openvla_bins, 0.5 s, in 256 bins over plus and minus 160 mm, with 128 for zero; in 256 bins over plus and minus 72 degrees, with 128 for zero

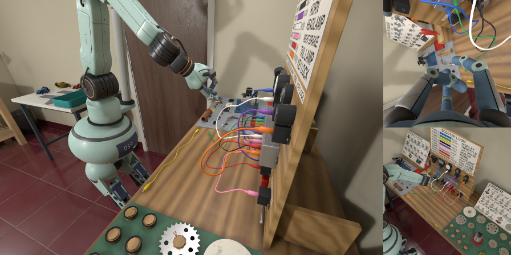R 99 -135 666, 72 41 56, -64 69 33, 29, tips 0 28 103, 17 10 147, -17 9 146. Base. Camera 1305, -4 -88 -48

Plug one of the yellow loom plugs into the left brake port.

93 167 217 116 80 96 51 128 128 128 128 128 128 128 128 128 128 128 128
